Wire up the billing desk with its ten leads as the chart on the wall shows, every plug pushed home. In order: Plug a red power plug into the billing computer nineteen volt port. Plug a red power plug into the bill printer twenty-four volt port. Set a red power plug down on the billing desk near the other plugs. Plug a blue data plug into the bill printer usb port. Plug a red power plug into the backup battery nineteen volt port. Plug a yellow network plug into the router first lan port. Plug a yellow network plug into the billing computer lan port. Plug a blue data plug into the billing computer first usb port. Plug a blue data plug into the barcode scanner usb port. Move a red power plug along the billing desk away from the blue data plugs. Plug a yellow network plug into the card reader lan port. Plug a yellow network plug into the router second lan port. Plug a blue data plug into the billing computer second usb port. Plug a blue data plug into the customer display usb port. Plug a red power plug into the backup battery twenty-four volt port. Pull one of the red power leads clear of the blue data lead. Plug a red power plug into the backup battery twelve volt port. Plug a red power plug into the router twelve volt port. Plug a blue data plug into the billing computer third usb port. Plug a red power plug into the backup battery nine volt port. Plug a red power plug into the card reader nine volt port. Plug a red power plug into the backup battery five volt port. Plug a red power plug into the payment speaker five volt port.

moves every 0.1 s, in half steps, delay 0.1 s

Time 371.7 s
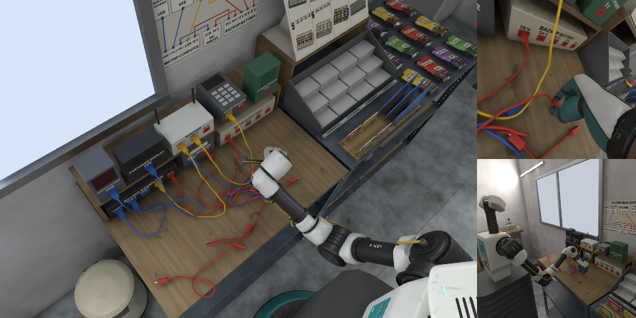C560 R541770404502600494507506600001t515534624i516556625m507544564r490541557l478541552e589753328

R502474504492462499500
R505480508494460499500r500502499
R507486513496460498500
R512494519498462496500
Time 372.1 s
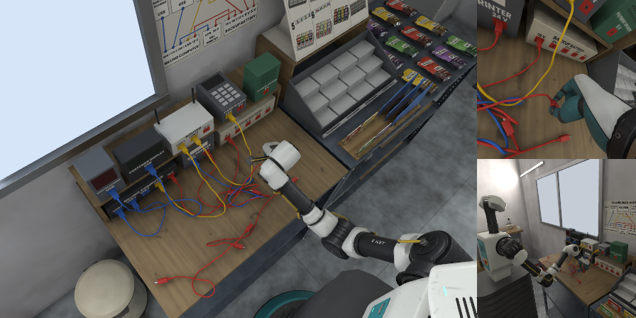C560 R541766405506599490477511597001t515534624i516556625m507545562r490542556l478542551e594751335

R513498525498462498500
R511500527500462498500
R511498529500460498500
R511496531502460500500
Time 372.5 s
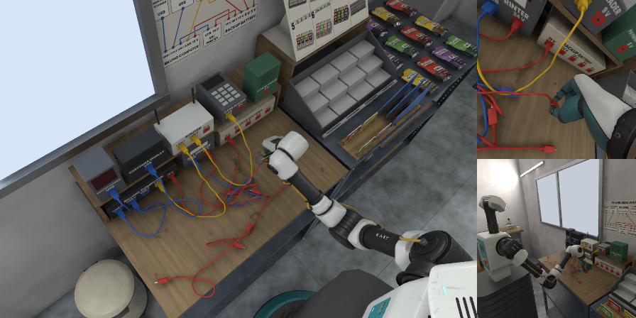C560 R544766410511599491452513587001t515534624i516556625m507545562r490543556l478542551e600749343

R511496533502462502500
R511498531504462504500
R509496529504462504500
R506498523505462506500
